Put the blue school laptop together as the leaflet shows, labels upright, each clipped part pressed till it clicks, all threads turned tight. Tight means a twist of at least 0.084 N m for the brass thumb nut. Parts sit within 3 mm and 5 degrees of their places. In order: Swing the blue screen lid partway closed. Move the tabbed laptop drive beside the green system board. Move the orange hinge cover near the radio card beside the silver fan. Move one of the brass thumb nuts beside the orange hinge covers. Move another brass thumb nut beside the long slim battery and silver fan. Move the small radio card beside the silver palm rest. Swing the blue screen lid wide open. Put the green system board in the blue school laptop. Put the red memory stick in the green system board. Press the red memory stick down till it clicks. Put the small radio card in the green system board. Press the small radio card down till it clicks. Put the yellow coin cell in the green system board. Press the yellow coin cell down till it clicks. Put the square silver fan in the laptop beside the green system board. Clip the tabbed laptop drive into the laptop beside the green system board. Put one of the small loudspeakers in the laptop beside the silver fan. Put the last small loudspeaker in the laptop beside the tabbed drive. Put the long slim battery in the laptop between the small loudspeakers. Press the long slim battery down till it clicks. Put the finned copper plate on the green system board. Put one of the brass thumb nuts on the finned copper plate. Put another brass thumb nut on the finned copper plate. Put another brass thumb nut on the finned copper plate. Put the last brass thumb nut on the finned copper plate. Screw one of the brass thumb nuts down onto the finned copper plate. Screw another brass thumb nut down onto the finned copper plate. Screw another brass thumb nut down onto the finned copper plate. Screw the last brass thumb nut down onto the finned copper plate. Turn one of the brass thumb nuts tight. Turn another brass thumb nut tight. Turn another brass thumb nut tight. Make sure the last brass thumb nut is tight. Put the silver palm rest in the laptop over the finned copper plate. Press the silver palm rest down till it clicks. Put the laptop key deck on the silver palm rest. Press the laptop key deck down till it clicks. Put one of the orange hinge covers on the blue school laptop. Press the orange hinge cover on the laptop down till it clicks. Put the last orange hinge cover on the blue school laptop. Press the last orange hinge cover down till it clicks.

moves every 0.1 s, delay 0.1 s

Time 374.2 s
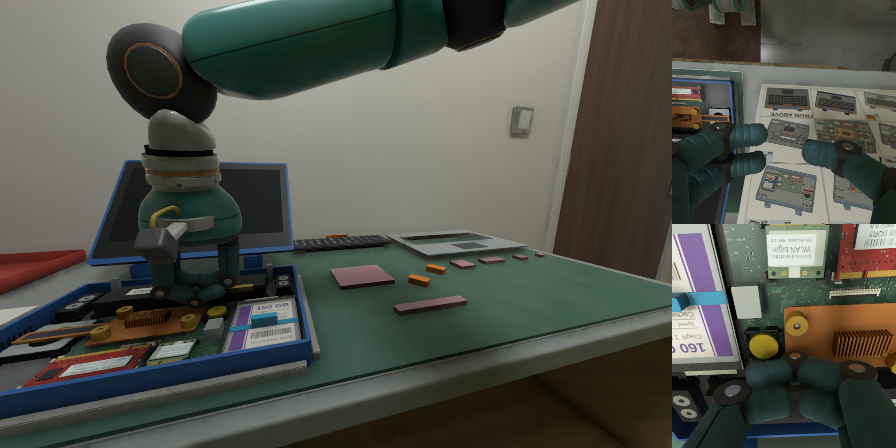C510 R461535308494598519404499472000t500525598i512487612m488489613e533453311 L400478267499600500404499474025t500522629i512480631m488480630e368445206

R501504515
R508505511500501499500t500502505
R512505506
R512505500t500502506
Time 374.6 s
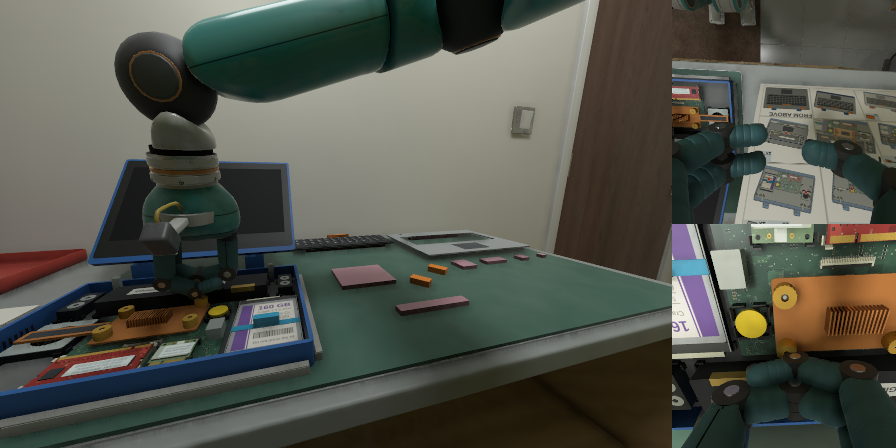C510 R461535312494598519404499473000t500525598i512487611m488488612e535454312 L400478267499600500404499474025t500522629i512480631m488480630e368445205

R510505495
R506506492t500502504
R501506491
R496505492
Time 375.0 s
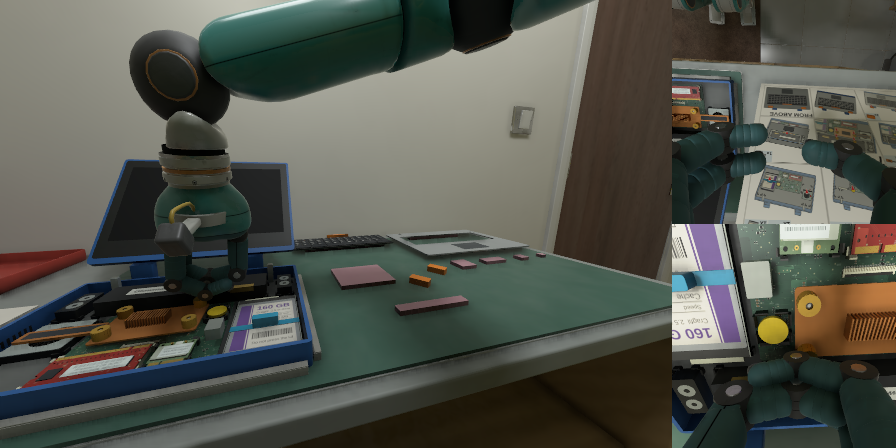C510 R464535310494598519404499473000t500525598i512487612m488489613e536453312 L400478267499600500404499474025t500522629i512480631m488480630e368445205

R492505495
R490504500t500502505
R491504506t500503506
R496504511
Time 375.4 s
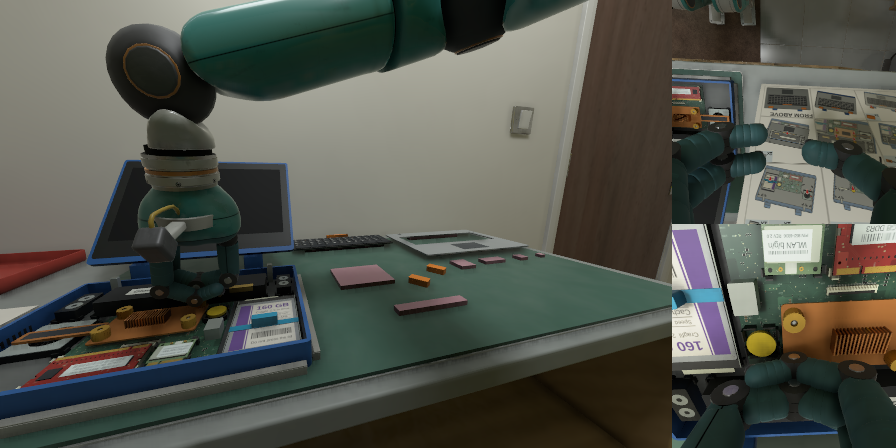C510 R461535309494598519404499473000t500525598i512487612m488488612e533454311 L400478267499600500404499474025t500522629i512480631m488480630e368445205

R502505513t500502503
R508506511m500491486
R512506507
R512506500t500501504e508498502
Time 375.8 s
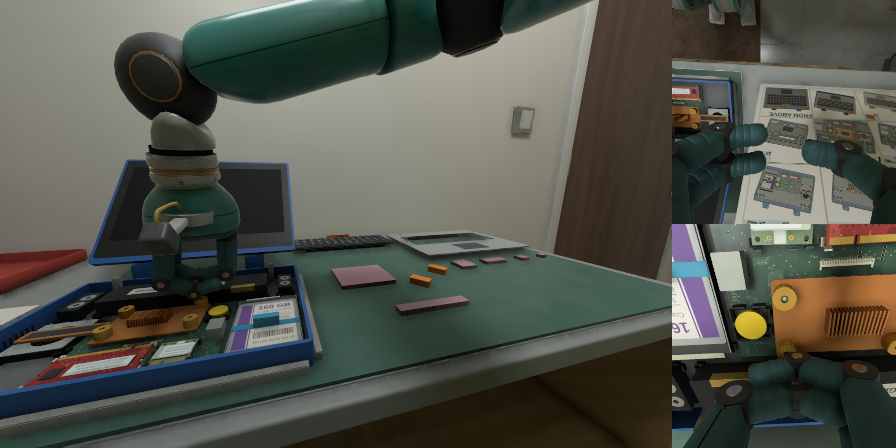C510 R461535312494598519404499473000t500526598i512488612m488489613e536454312 L400478267499600500404499474025t500522629i512480631m488480630e369445205

R510505495t500502505e505498501
R506505492m500491487e501498500
R501505491
R496504491t500502506m500491487
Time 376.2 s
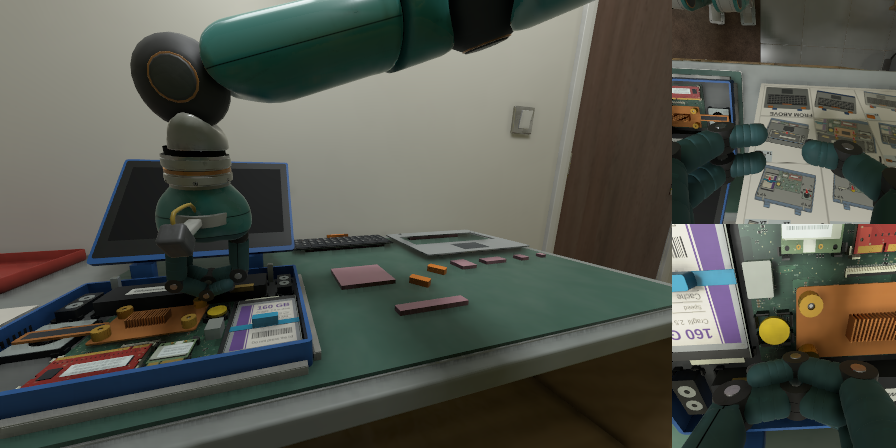C510 R464535311494598519404499473000t500526598i512487611m488488612e536453312 L400478267499600500404499474025t500522629i512480631m488480630e368445205

R492504494t500502507m500491487
R490503500t500502506
R490504507t500502504
R495504512
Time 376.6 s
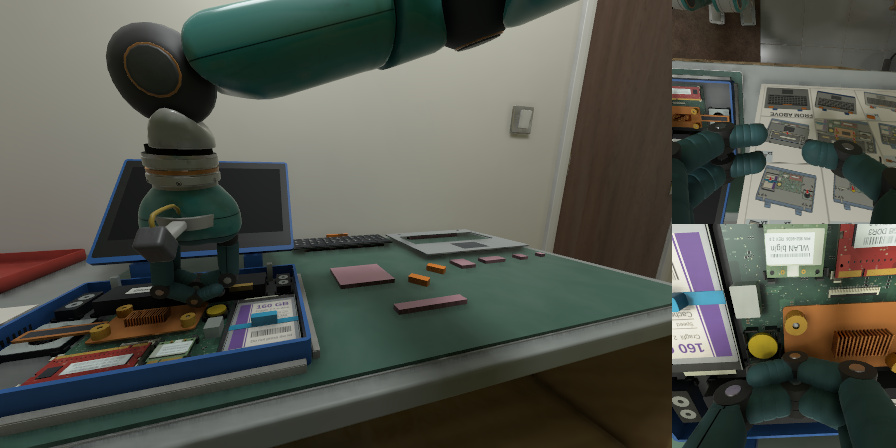C510 R461535309494598519404499473000t500525598i512487612m488489613e533453311 L400478267499600500404499474025t500522629i512480631m488480630e368445206

R501505514
R508505512
R512505507
R513505500t500502505
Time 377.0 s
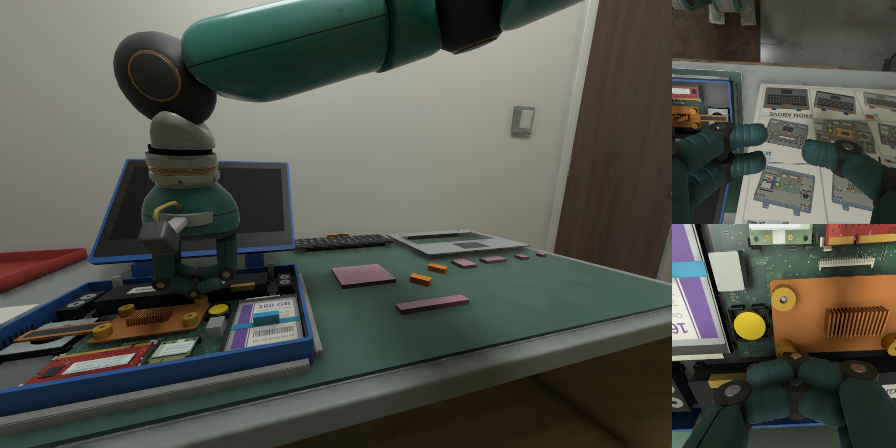C510 R461535312494598519404499473000t500525598i512487612m488488612e535454312 L400478267499600500404499474025t500522629i512480631m488480630e368445206

R510505496
R506505496t500502506
Rt500502505
Rt500502504
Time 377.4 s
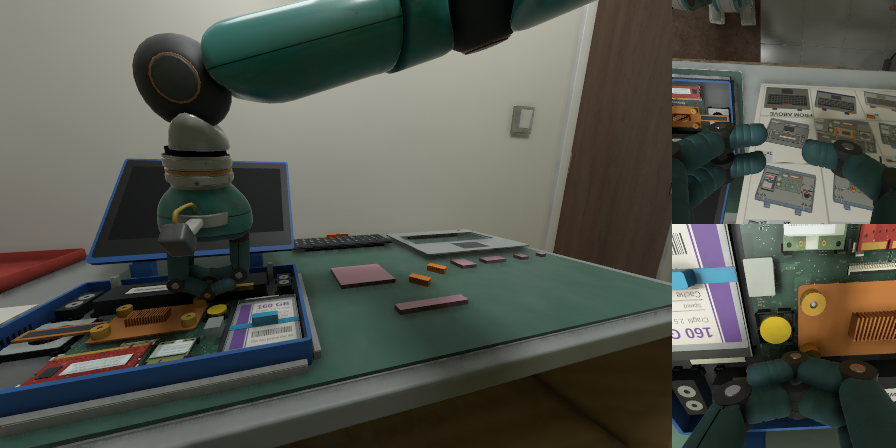C510 R464535312494598519404499473000t500525598i512487612m488489613e537453312 L400478267499600500404499474025t500522629i512480631m488480630e368445205

R501504499
R501504498
R500505494
R498506491
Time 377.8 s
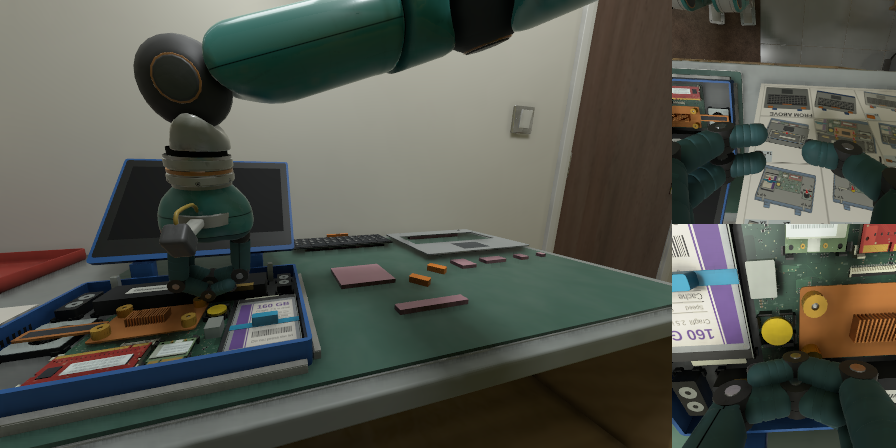C510 R464535311494598519404499474000t500525598i512487612m488488613e537453312 L400478267499600500404499474025t500522629i512480631m488480630e368445205

R494506492t500502505m500491486
R490505495
R488504500
R488505507t500502503
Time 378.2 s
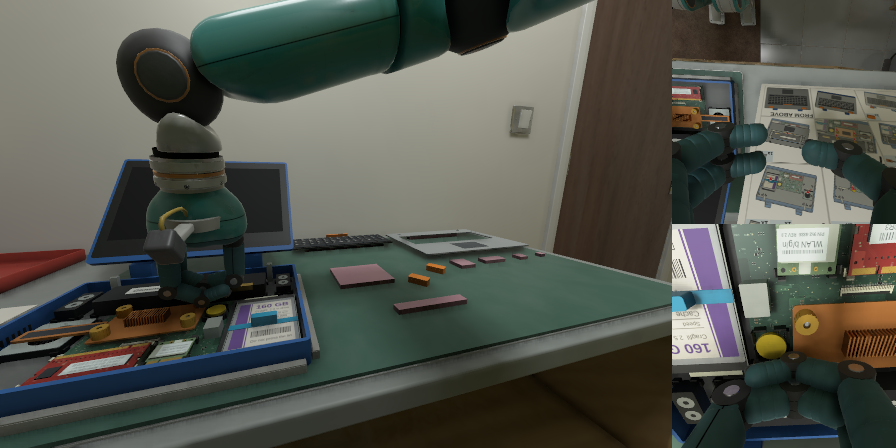C510 R462536308494598519404499473000t500525598i512486612m488488613e534454312 L400477267499600500404499474025t500522629i512480631m488480630e368445206

R492505513
R500505517
R508506514e504499501
R514507509t500502504e508498502
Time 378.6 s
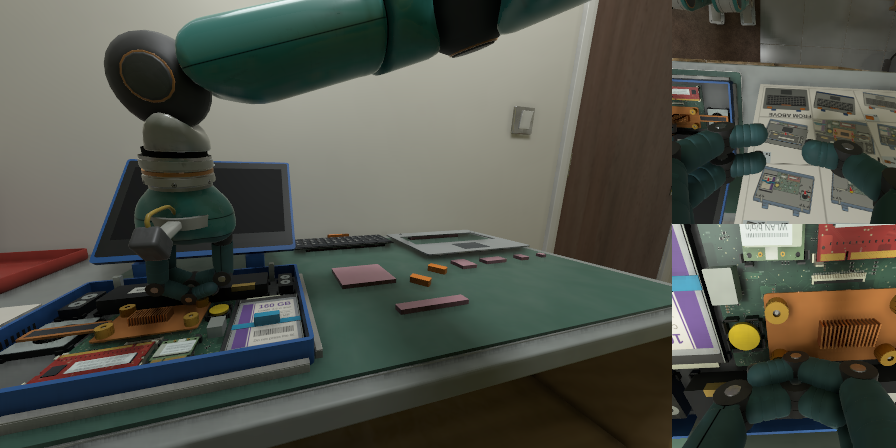C510 R459535311493598519404499473000t500525598i512488612m488488613e534454311 L400478267500600500404500474025t500522629i512480631m488480630e369445206

R515507501e509501503
R512507494t500502505e506501502
R506507490t500502505e500500500
R500506489t500503506e496501499
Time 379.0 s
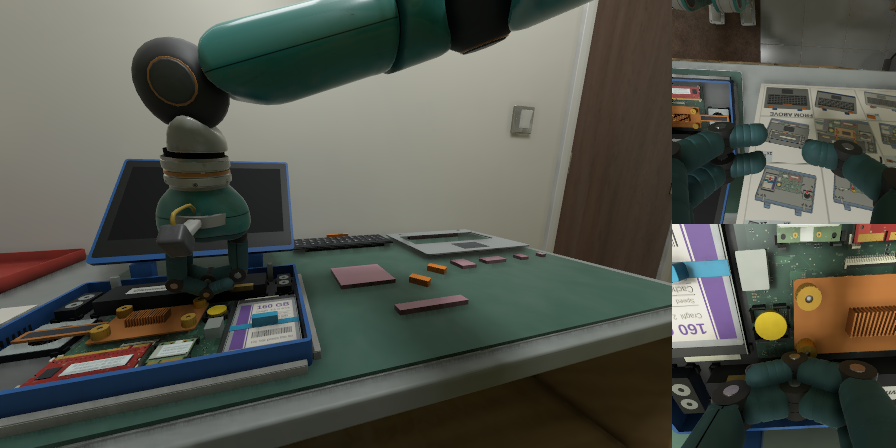C510 R463535312494598519404499474000t500525598i512486611m488488612e536453312 L400478267499600500404499474025t500522629i512480631m488480630e368445205

R494505491t500503506
R489505494t500502503
R487505500
R487505507
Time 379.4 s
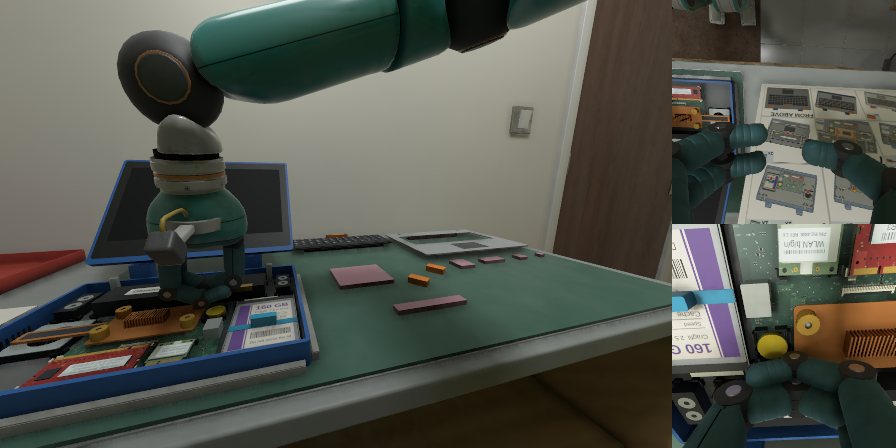C510 R462536308494598519404499473000t500525598i512487612m488489613e534454311 L400478267499600500404499474025t500522629i512480631m488480630e368445205

R494505513
R501505516t500502504
R508506515
R513507512
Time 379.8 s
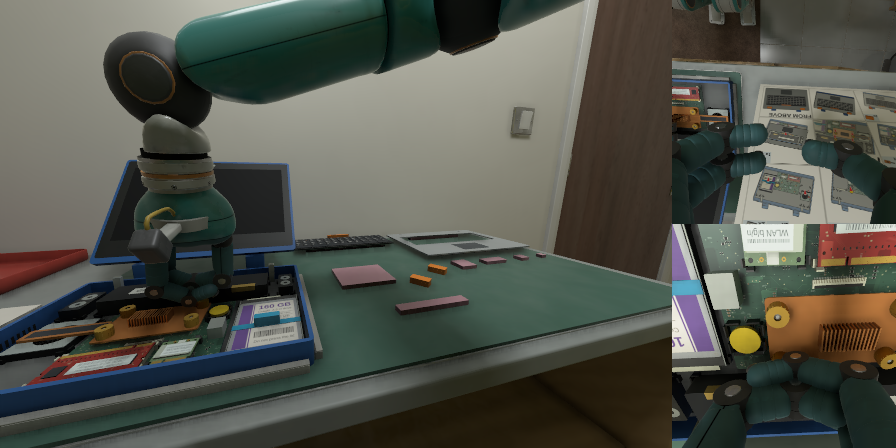C510 R460535311493598519404499473000t500525598i512487612m488488612e534454312 L400478267499600500404499474025t500522629i512480631m488480630e369445206

R513507503t500502505
R511507497
R507507492t500502506
R502507490
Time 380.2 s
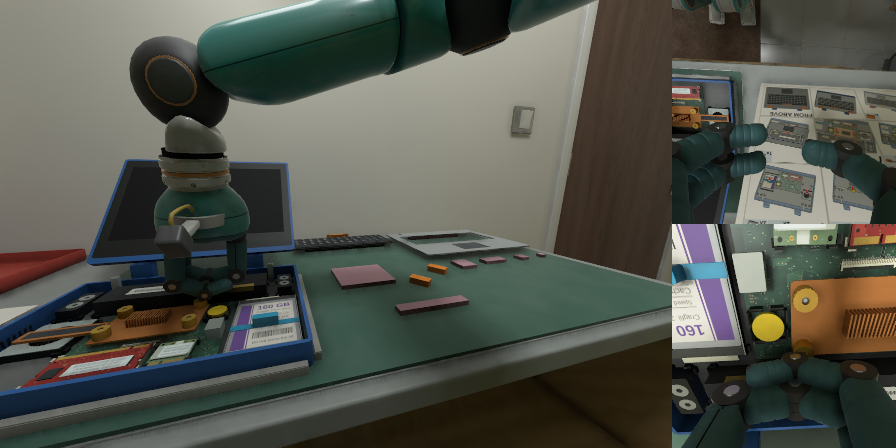C510 R463535312494598520404499474000t500525598i512487612m488489612e537453312 L400478267499600500404499474025t500522629i512480631m488480630e368445205

R497507490t500502504
R491507493
R489507496
R488506500
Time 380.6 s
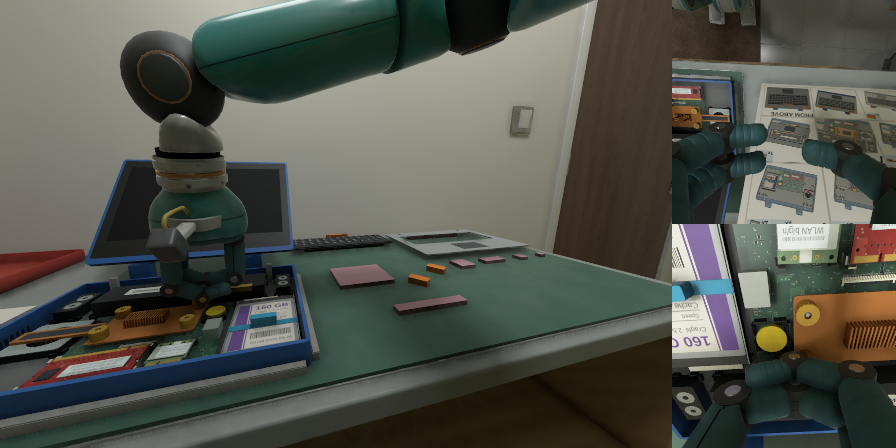C510 R462535310494598519404500474000t500525598i512486611m488488612e535454311 L400478267499600500404499474025t500522629i512480631m488480630e368445205

R492507506t500503505
R499507510
R506507509
R509508507t500501503
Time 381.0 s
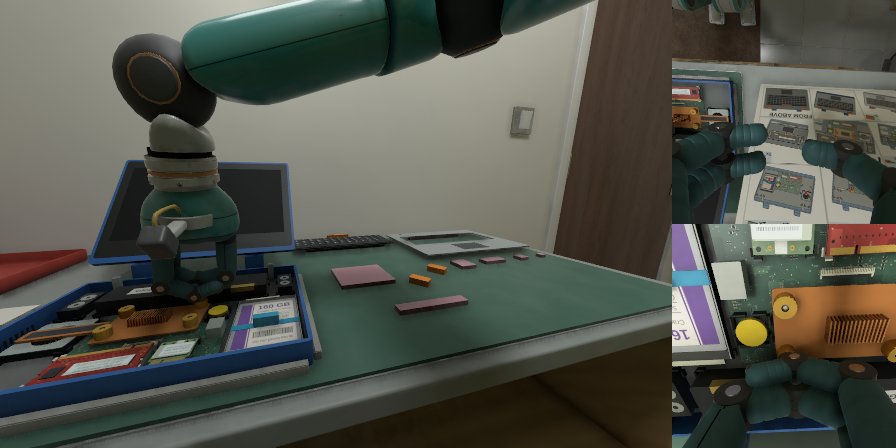C510 R460535311493598519404499473000t500525598i512488612m488489613e535455312 L400478267499600500404499474025t500522629i512480631m488480630e368445206

R511508503t500501502
R512508499m500491486
Rm500491486
R506508499t500501503
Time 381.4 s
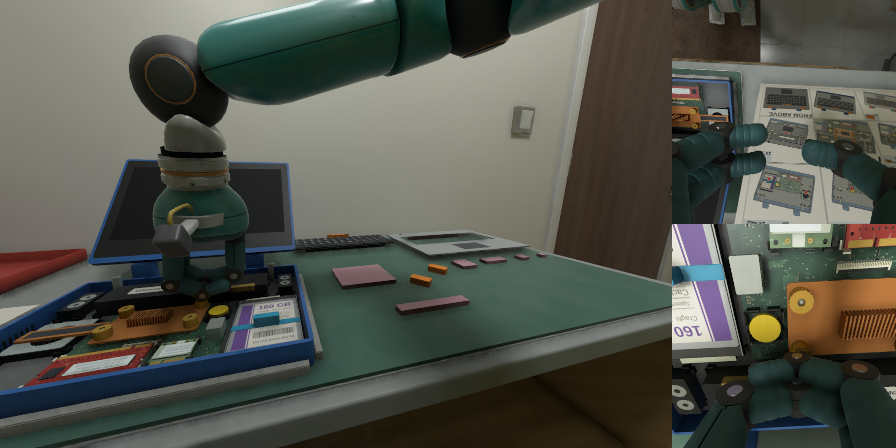C510 R463535312493598519404498473000t500526598i512488612m488489613e537454312 L400478267500600500404499474025t500522629i512480631m488480630e369445205

hold
Rt500501504
R505507499t500502504
R505502499500498498500t500502505e499496499
R504496499499496498500m500491487
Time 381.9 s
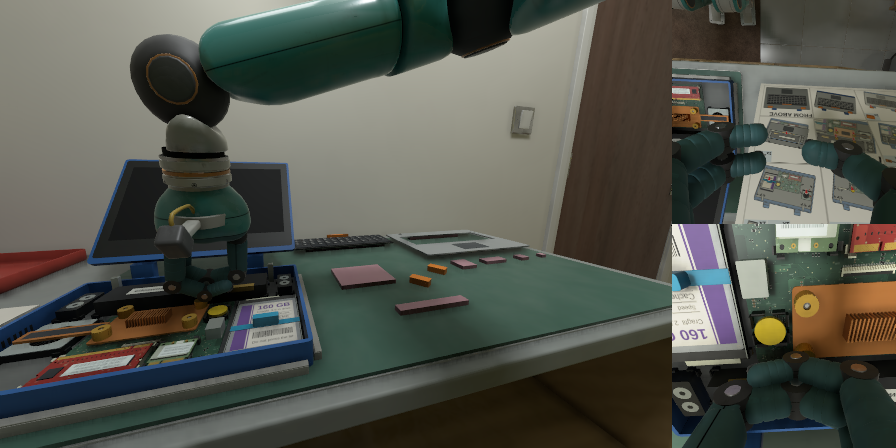C510 R464535311495598519404500473000t500526598i512487611m488489612e537453312 L400478267499600500404499474025t500522629i512480631m488480630e368445205

R500494499498492498500t500502506
R498496498496488497500m500491487
R498499497495486496500
R498500498495486496500t500501503
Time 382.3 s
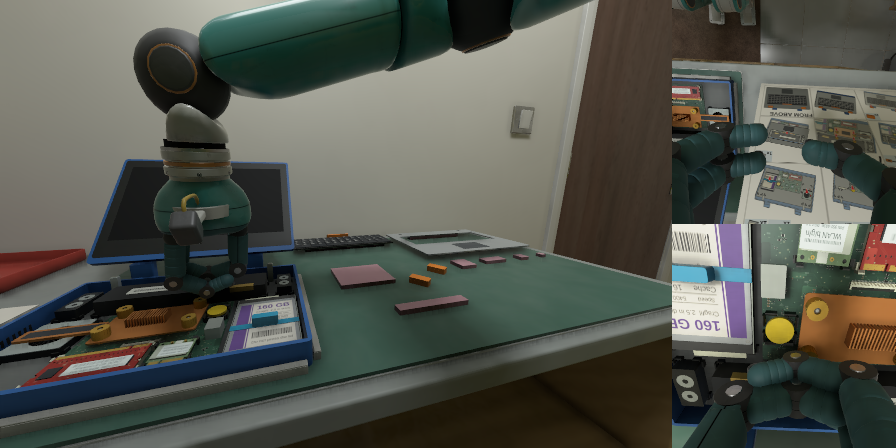C510 R464534310496599513410502457000t500526598i512487612m488489613e537453312 L400478267499600500404499474025t500522629i512480631m488480630e368445205

R498500497495486497500
R499500497495485497500
R498500498495485498500t500502504
R498501497495487498500m500491486
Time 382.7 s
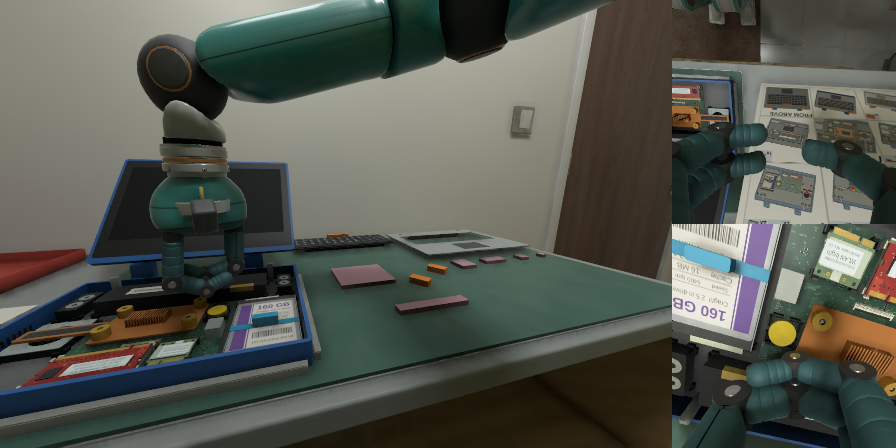C510 R463533309498600504421502438000t500525598i512487612m488488612e536456312 L400478267499600500404499474025t500522629i512480631m488480630e368445205

R499503498496489498500t500502505
R499503498497492499500
R499502499498496500500
Rt500502503
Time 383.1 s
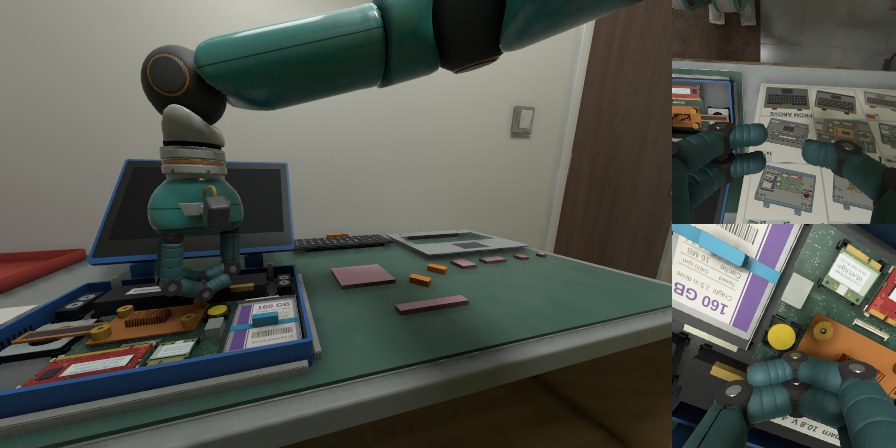C510 R462534308500600499430500429000t500525598i512487612m488489613e535458312 L400478267499600500404499474025t500522629i512480631m488480630e368445205

hold
hold
R501503501
R501505502500500499500
R500506501t500502504e497500499
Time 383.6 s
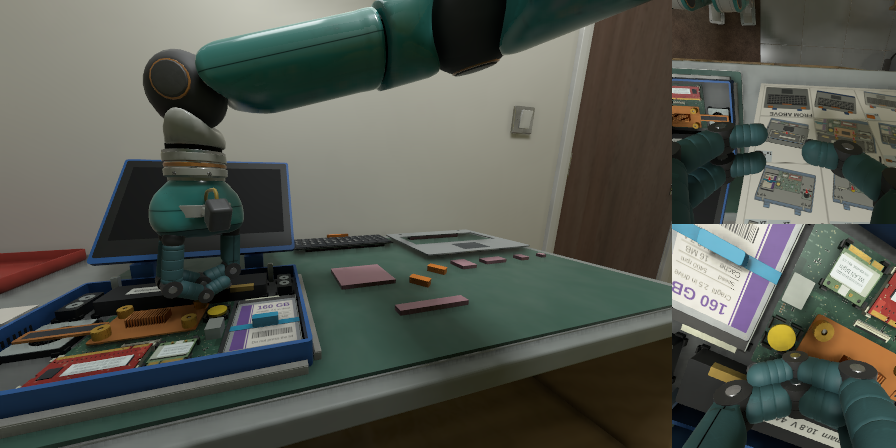C510 R463535308500600499430500429000t500525598i512487612m488488613e535459312 L400478267499600500404499474025t500522629i512480631m488480630e368445205

R500506500
R500507500t500502505
R501510500
R501512500499501500500
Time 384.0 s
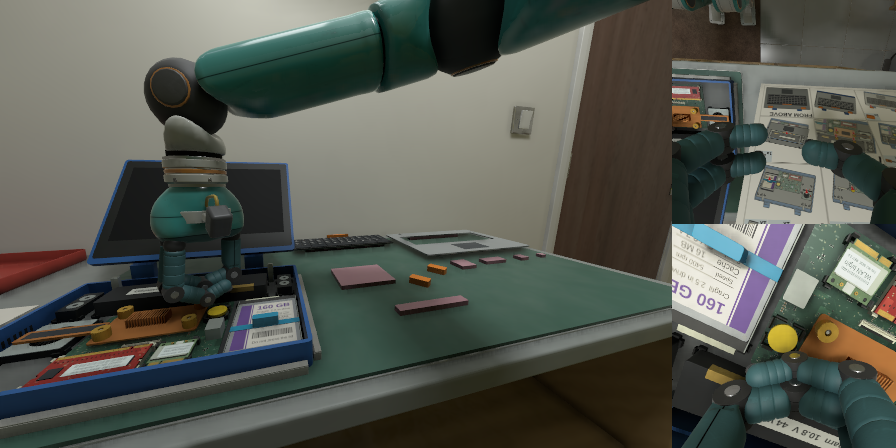C510 R462536309500600500430500429000t500525598i512487612m488488612e534459312 L400478267499600500404499474025t500522629i512480631m488480630e368445205

R501514499499504499500t500502503
R501514499500511498500
R502514498500516498500
R502514498500518498500
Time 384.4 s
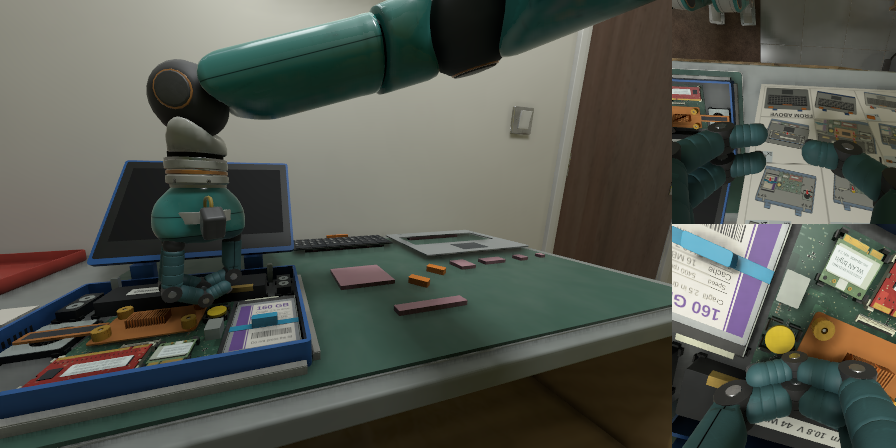C510 R462536308499600499420499440000t500525598i512486612m488488612e535459313 L400478267499600500404499474025t500522629i512480631m488480630e368445206

R502514498499519498500t500502504
R502514498499519498500e497502499
R502514498500518498500t500502505
R502514499500511498500
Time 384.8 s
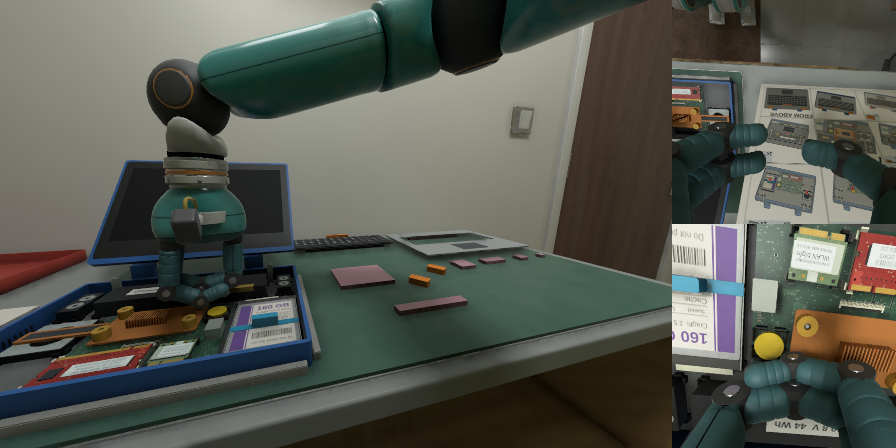C510 R462537308499600499408499460000t500525598i512486611m488488612e535459312 L400478267499600500404499474025t500522629i512480631m488480630e368445205

hold
Rt500502503m500491487
hold
R501514499500502498500m500491487
R501514499500508498500
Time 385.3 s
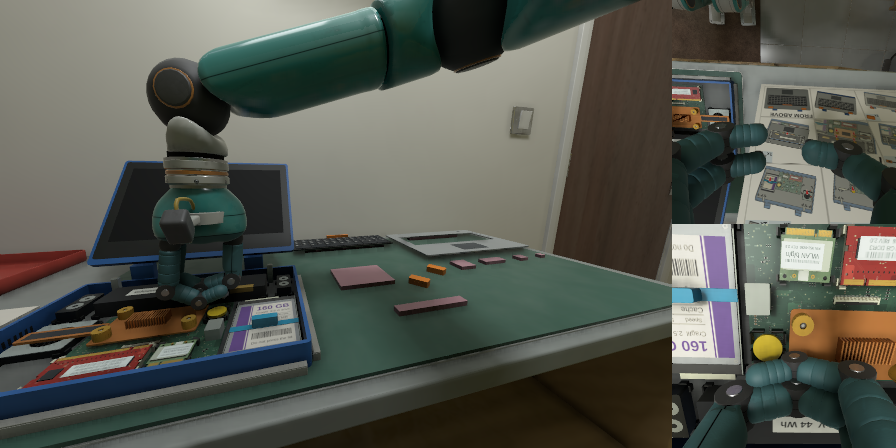C510 R463537308499600499406499466000t500525598i512486612m488489612e535458312 L400478267499600500404499474025t500522629i512480631m488480630e368445205

R501515498499515498500
R501515498499519498500t500502504
R502514498499519498500
R502514498499519498500
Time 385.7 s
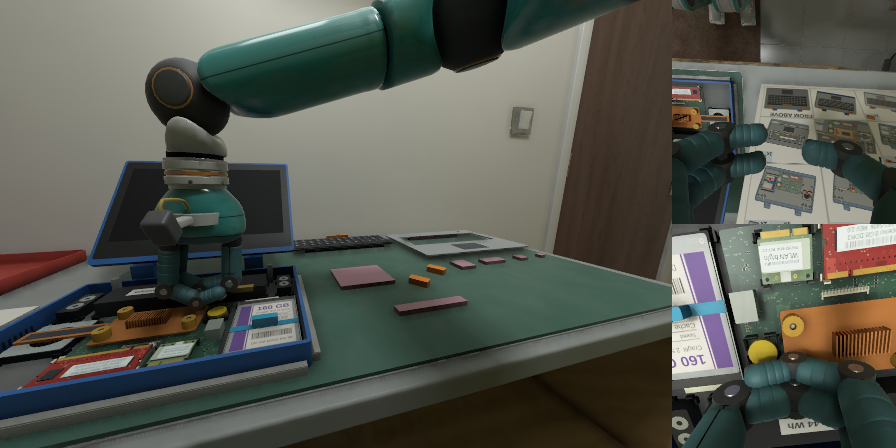C510 R463537307499600499401499487000t500525598i512486611m488488612e535458312 L400478267499600500404499474025t500522629i512480631m488480630e368445205

R501514498499519498500t500502505e494503499
R501514498500519498500e492500498
R501515498500519497500t500502503
R500515498499517498500
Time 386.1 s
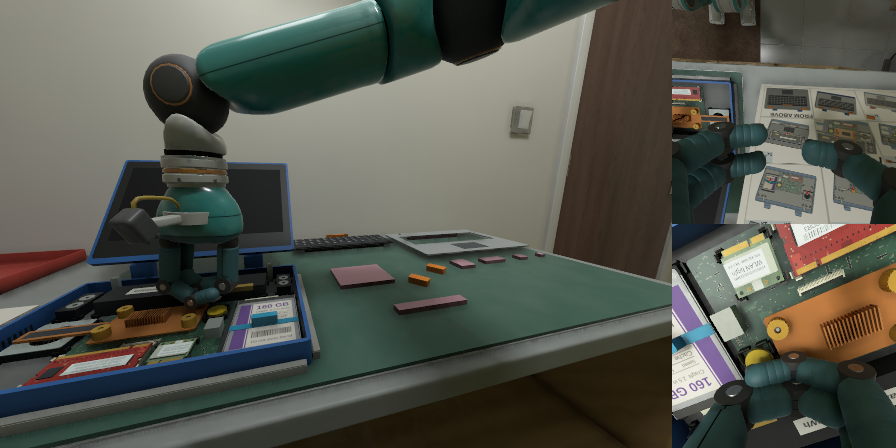C510 R463536307499600500401499515000t500525598i512486612m488489613e534455312 L400478267499600500404499474025t500522629i512480631m488480630e368445206

R500515498499514498500
R500514499499509498500
hold
Rt500502504m500491487
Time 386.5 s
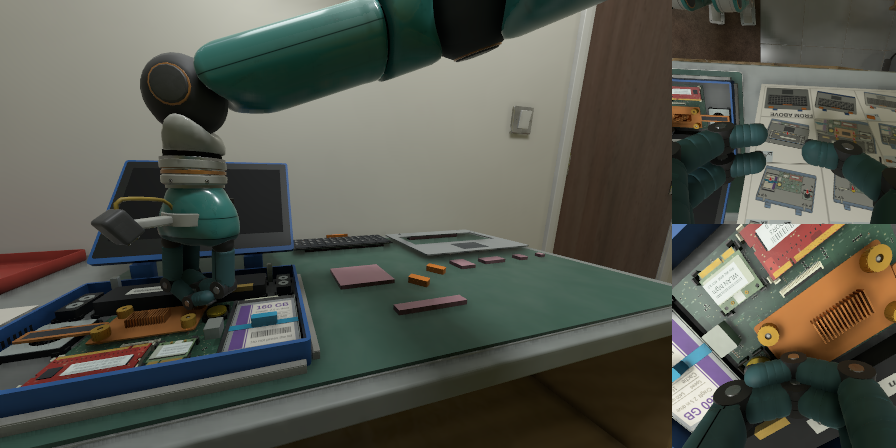C510 R463536306499600500405499531000t500525598i512486611m488489612e534455312 L400478267499600500404499474025t500522629i512480631m488480630e368445206

hold
R500512499m500491487
R500506499t500502505
R499498500499499498500
R498494501499490498500t500502502m500491486
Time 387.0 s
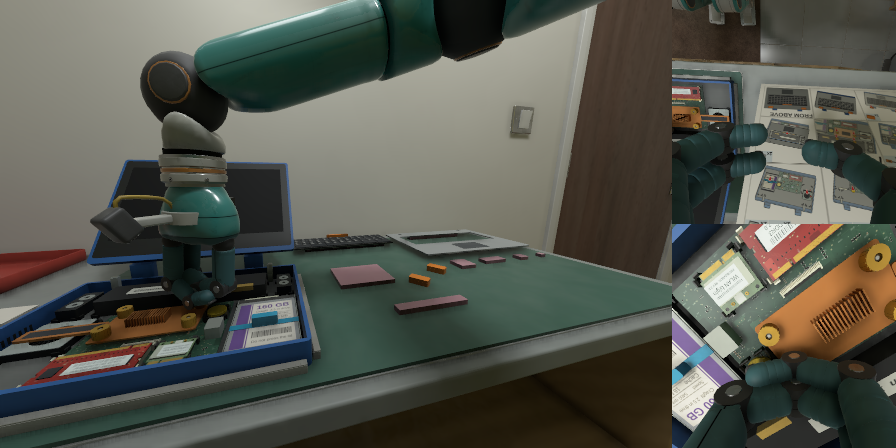C510 R463536306500600499405500531000t500525598i512487612m488489613e534455312 L400478267499600500404499474025t500522629i512480631m488480630e368445205

R498491502500480499500
R500494502500472500500t500501502
R500498503500468500500e500500500
R500500503500466500500t500502503
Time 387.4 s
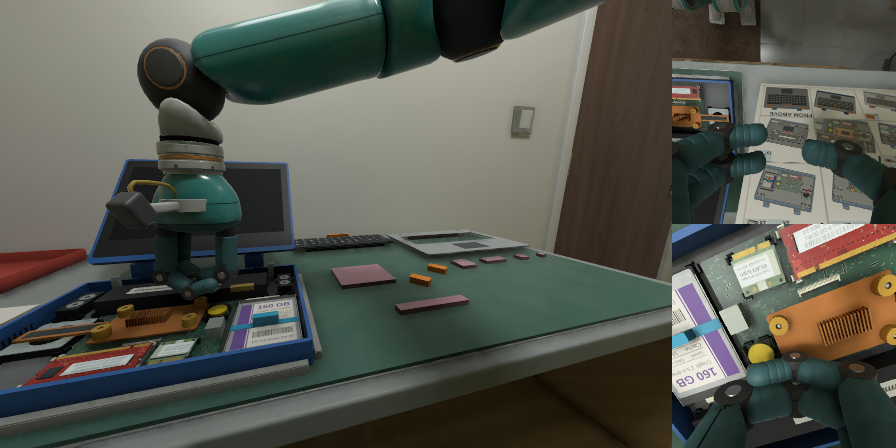C510 R463533307501600499400500492000t500525598i512487612m488488613e534455312 L400478267499600500404499474025t500522629i512480631m488480630e368445205

R499500503500466500500
R499501503500466500500t500502504m500491486
R500502502500467500500
R500502502500472500500t500502505e500502500
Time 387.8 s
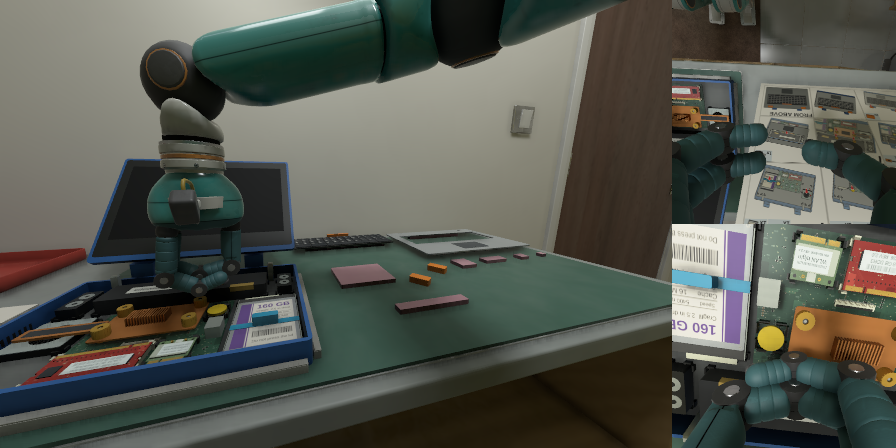C510 R463533308501600499417500444000t500525598i512486612m488488612e535458312 L400477267499600500404499474025t500522629i512480631m488480630e368445205

R499502502500479500500t500502504
R499502501500488500500t500502502
hold
hold
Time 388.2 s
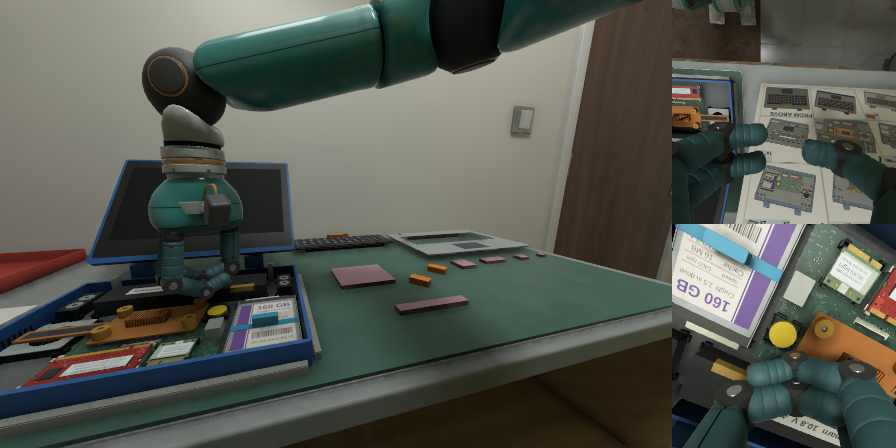C510 R462534308501600499430500428000t500525598i512487612m488489613e534458312 L400478267499600500404499474025t500522629i512480631m488480630e368445205

R501504500500500501500
R501508499501499501500t500502503
R500509500
R499507500t500502504
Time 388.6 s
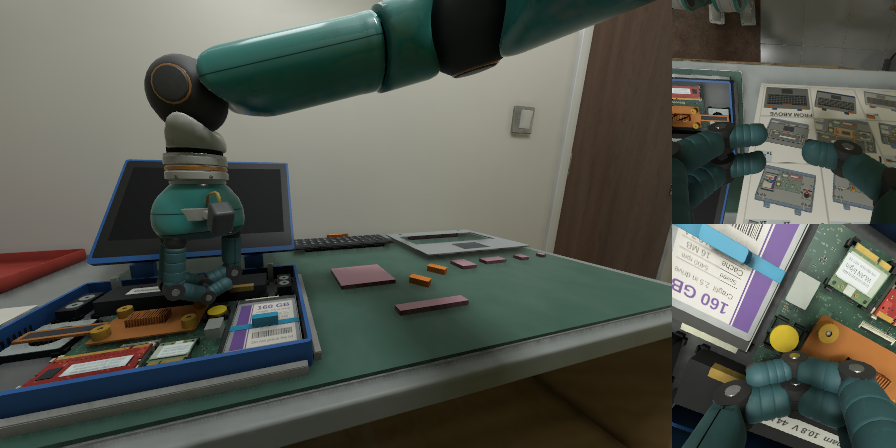C510 R462536308500600500431500428000t500525598i512486612m488488612e535459312 L400478267499600500404499474025t500522629i512480631m488480630e368445205

R500509500
R501511499t500502505
R501514499500502499500t500502504
R501516499499505499500t500502503
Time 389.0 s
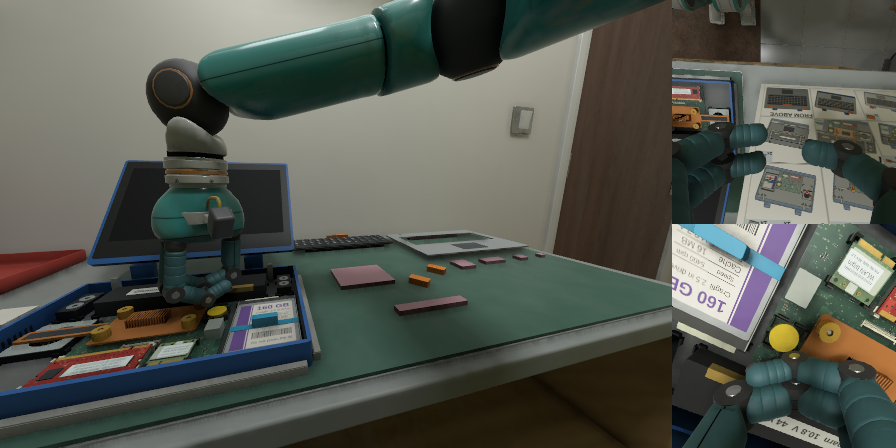C510 R462536309499600500430499429000t500525598i512487612m488488612e535460313 L400478267499600500404499474025t500522629i512480631m488480630e368445205

R501516498499510499500
R502516498500515498500
R502515498500518498500t500502503e495503499
R502515497499519498500e495502499
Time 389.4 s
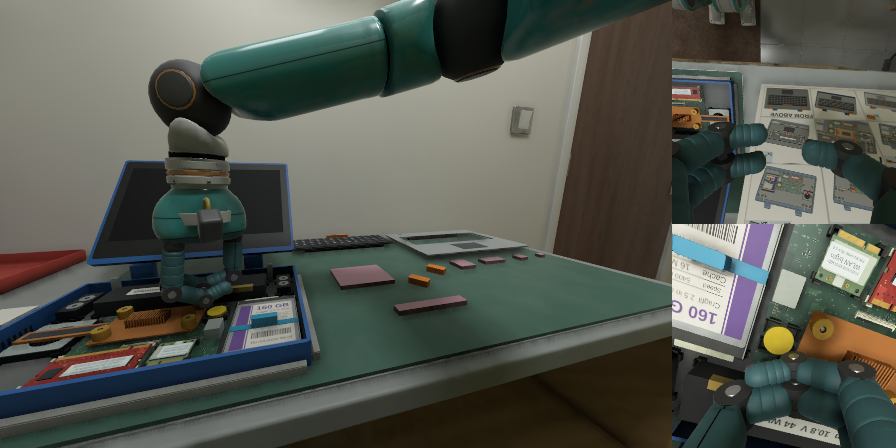C510 R462537309498600500419498441000t500525598i512486611m488488612e535460313 L400478267499600500404499474025t500522629i512480631m488480630e368445206

R501515497499519498500
R501515497500518498500t500502504m500492486
R501514498500511498500
Rt500503505
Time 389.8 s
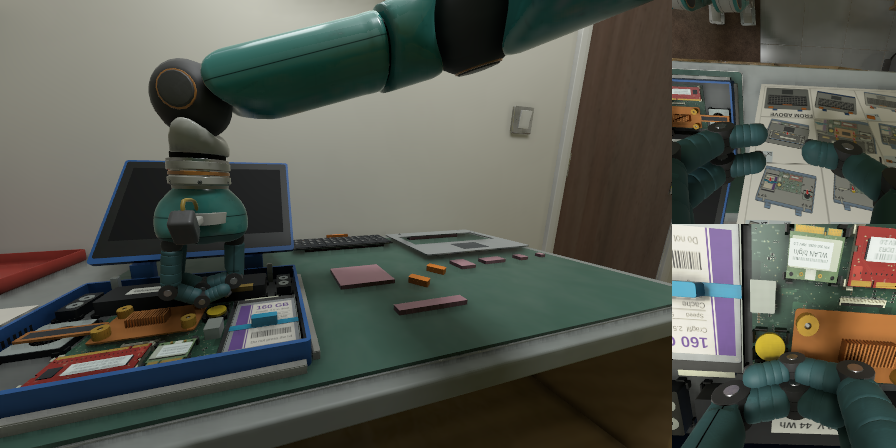C510 R463537308498600500407498464000t500524598i512485611m488488612e536459313 L400478267499600500404499474025t500522629i512480631m488480630e368445206

Rt500503504
Rt500502502
R499515498500502498500
R499515497500509498500
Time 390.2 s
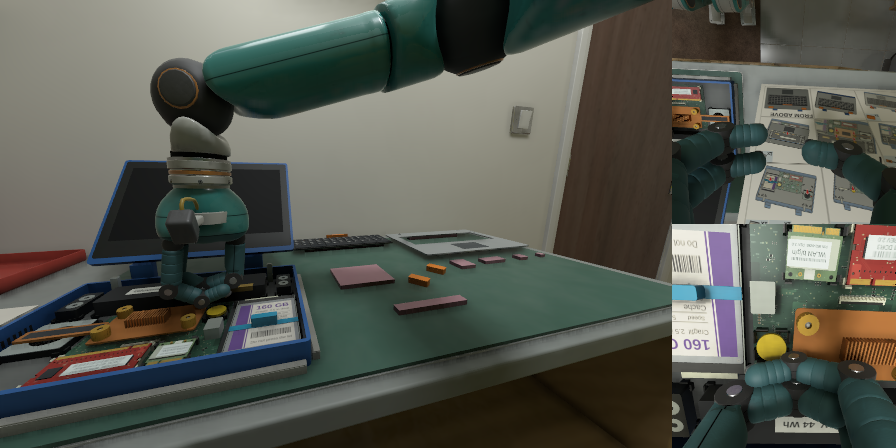C510 R463536308498600500406498465000t500525598i512486612m488489612e536459313 L400478267499600500404499474025t500522629i512480631m488480630e368445206

R499516497499515498500m500491485
R499516497499518498500t500502503
R499515497500519498500
R499515497500519497500t500502504e493503498
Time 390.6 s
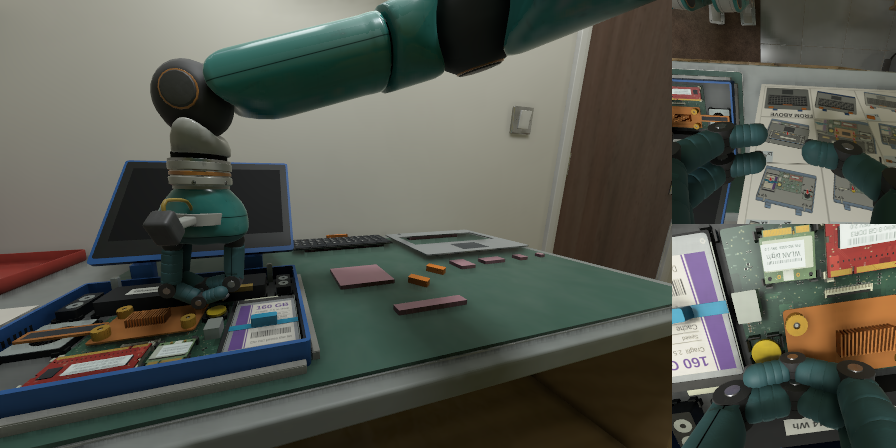C510 R463537307498600500401498489000t500524598i512485611m488488612e536459313 L400478267499600500404499474025t500522629i512480631m488480630e368445206

R498515497499519497500e492503498
R498515497499519498500t500503504e492503498
R498514497500519498500t500503505
R497514498500517498500t500503504
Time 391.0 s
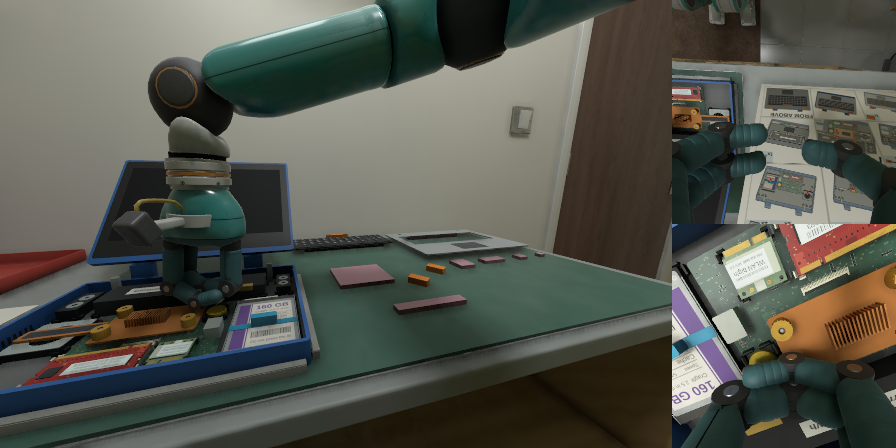C510 R463537306498600500402498517000t500524598i512485611m488488612e535457312 L400478267499600500404499474025t500522629i512480631m488480630e368445206

R496514499499514498500t500502503
R496514499499509498500t500502502
hold
R497514500
